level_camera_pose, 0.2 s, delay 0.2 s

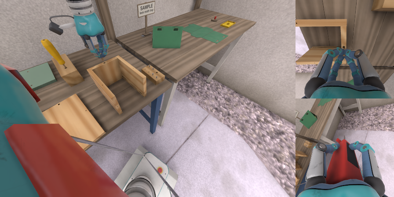R 443 204 -14, 7 56 82, 12 81 -57, 34, tips 0 -24 122, 22 0 122, 0 23 122, -25 0 122. L -186 217 366, -1 100 0, -100 -1 5, 1, tips 0 6 123, 8 0 123, 0 -8 123, -7 0 122. Base. Head 35 55. Camera 1226, 0 82 57, 100 0 0
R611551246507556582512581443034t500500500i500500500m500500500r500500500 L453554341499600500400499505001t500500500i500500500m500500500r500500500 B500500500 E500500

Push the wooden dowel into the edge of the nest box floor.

R611551246507556582512581443019t500539468i453500451m500452451r550500450 L454556341499600500400499505000t501482488i473498479m502530476r525499481
